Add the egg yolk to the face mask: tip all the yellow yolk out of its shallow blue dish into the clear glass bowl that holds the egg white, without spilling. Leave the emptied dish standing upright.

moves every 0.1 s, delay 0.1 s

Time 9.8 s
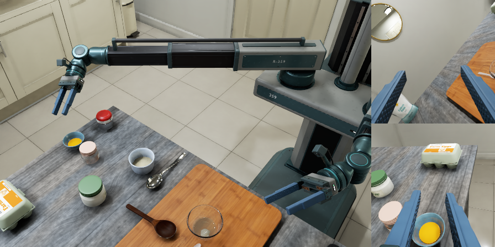C544 R389693465479539410410527533036e427668521 L553670357410503457468562571080e626668404

hold
hold
hold
R502499500 L502500500
R502505500e501508500 L502505500e500508501
R501513500e501516500 L501514501e500516501
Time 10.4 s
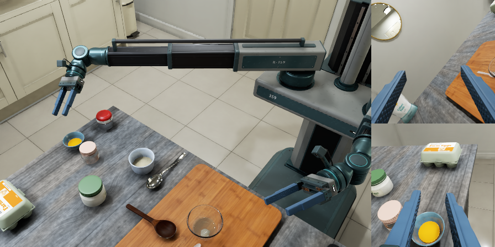C544 R388694465479539411410527533036e427668521 L553671357410503457468563571080e625668404

R501522500e500522500 L501523501e499522501
R501525501e501523499 L501526500e500523501
R502526500e501523499 L502527500e500523500
R501523500e501523499 L502524500e500523501
R501517500e501523501 L502518500e500523501
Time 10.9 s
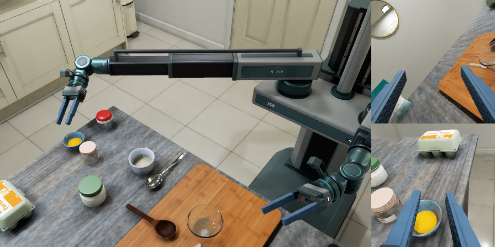C544 R388706465479540411410527534036e427679521 L553683358410504457469562572080e625679404

R501508501e501514502 L501509500e500514501
Re501505501 L501502500e499505501
Le500500501
hold
hold
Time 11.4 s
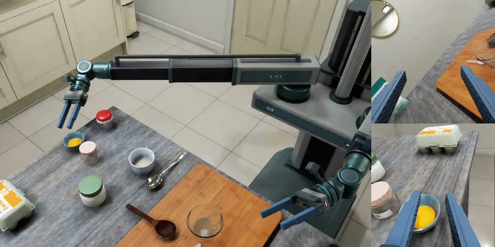C544 R388710465479539410410527533036e427685521 L553687357410503457468562571080e625685404

R499507495504501499500
R498516490508501498500
R498522489512500498500
R498524492514500497500
R499520496512500497500
R501514499509500498500
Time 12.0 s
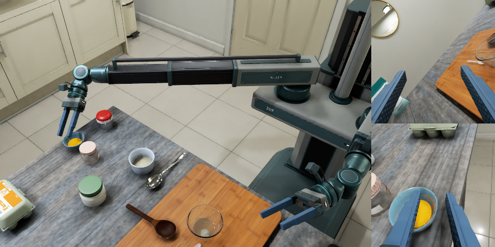C544 R387718462480552417411525538036e425685514 L553687357410503457468563571080e625685404

R502507500505500499500
hold
hold
R501498501
hold
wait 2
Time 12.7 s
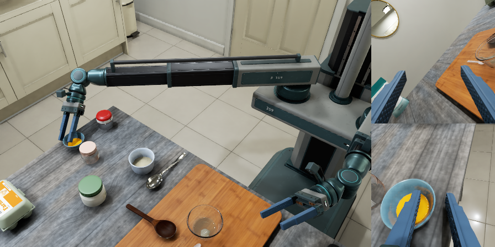C544 R387723461481560422411524540036e424685511 L553687357410503457468562571080e625685404

R502497500
hold
hold
hold
R501498501500500500464
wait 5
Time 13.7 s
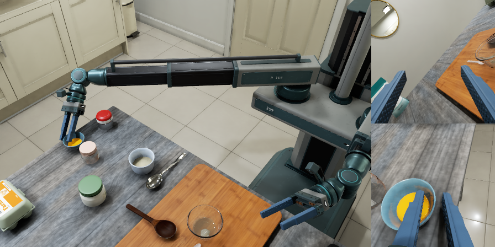C544 R387723461481560422411524540019e424685511 L553687357410503457468562571080e625685404

hold
R501498500
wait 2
R501497500 L501497500
R501492500e501494499 L501493500e500494501
R501484500e501487499 L502485500e500487501
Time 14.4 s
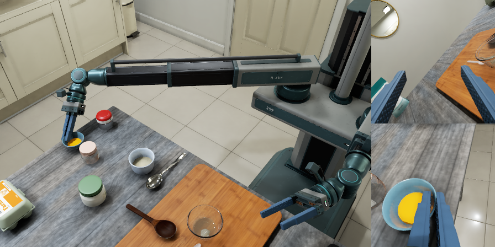C544 R387723461481560422411524540007e424685511 L553687357410503457468563571080e625685404

R502476500e501480500 L502477501e500480501
R502470500e501477502 L502471501e500477501
R501468500e501477502 L501469500e499477501
R501469501e501477502 L501471500e499477500
R501471500e501477501 L501473500e500477501
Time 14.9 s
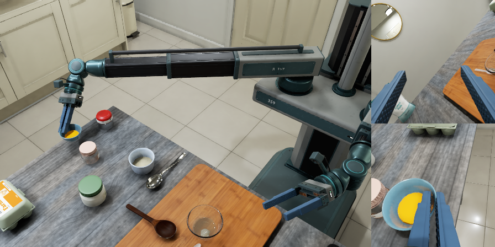C544 R387711461481558421411524539007e424675511 L553675357410501457467562571080e626675404

R502471500e501477501 L502472500e500477501
R501472500e501477500 L502473500e500477501
R501472501e501477500 L502473500e500477501
R501475500e500477499 L502476501e500477501
R502480500e500479498 L502482500e500479501
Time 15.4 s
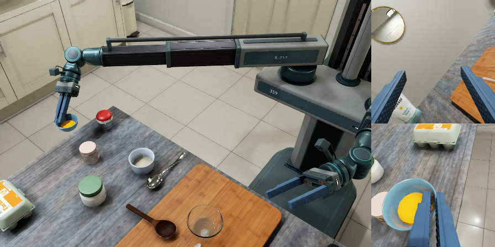C544 R387698461481558421411524540007e424663511 L553662357410501457467563571080e625663404

L501490500
hold
hold
hold
hold
R507497496
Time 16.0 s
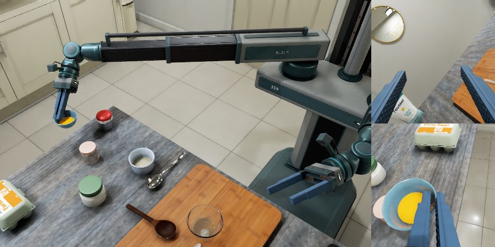C544 R387695461481560422411524540007e424657511 L553659357410503457468563571080e625657404

R513497491500499500500
R521497483500498500500
R528497478500497500500
R537497470500496500500
R543497466500496500500
